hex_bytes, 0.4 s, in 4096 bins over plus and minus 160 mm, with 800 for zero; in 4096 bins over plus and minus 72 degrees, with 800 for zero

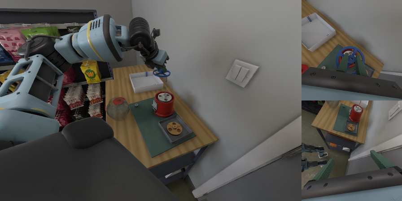R 288 155 -37, -15 78 61, 66 -38 65, 110. L 56 203 486, 44 75 50, 75 0 -66, 21. Base. Head 39 40. Camera 1369, 0 64 77, 100 0 0

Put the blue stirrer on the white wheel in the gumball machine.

80080080080080080000093B8339A97B77FC85AFFF800800800800800
